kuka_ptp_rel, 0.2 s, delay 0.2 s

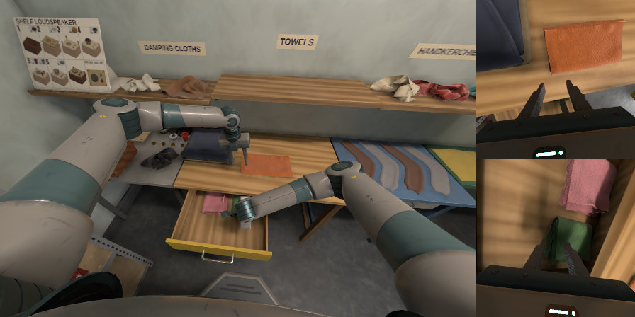R joints 64 12 -118 106 33 -74 19, 472 11 695, 34 3 -94, 94 8 34, 46. L joints 85 23 -102 87 90 -67 64, 646 51 892, 0 -16 -99, -1 -99 16, 56. Torso joints 764. Base. Camera 135 8 1487, 67 7 -74, 10 -100 0

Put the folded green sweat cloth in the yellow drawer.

R: PTP_REL {A1 1.35, A2 0.61, A3 1.84, A4 4.15, A5 1.82, A6 -4.14, A7 2.56}
R: GRIP(52.5)
